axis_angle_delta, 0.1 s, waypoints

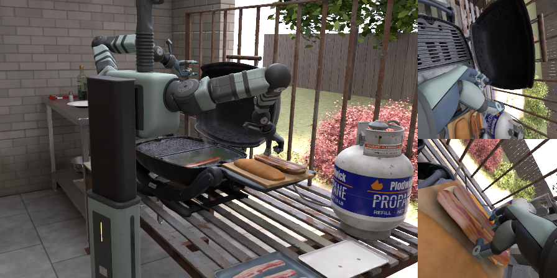R 468 -322 323, 0 0 -100, 97 -23 0, 30, tips 13 9 91, 13 69 91, 5 36 62, -9 34 55. L 465 115 659, 68 -73 1, -48 -43 77, 39, tips 12 -4 104, 13 -74 105, 6 -37 62, -8 -34 55. Base. Camera -932 -1113 772, 75 61 -24, 64 -77 2

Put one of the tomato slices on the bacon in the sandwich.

right position: 2.7 6.1 1.2; rotation: 0.01 -0.03 1.00 12.2; gripper: 3.1; thumb: 0.0 0.0 0.0; index: 0.0 0.0 0.0; middle: 0.0 0.0 0.0; ring: 0.0 -0.1 -0.1
left position: 0.1 0.1 0.0; thumb: 0.0 0.1 -0.1; index: 0.0 0.0 0.0; middle: 0.0 0.0 -0.1; ring: 0.0 0.0 0.0
base: 0.0 0.0 0.0
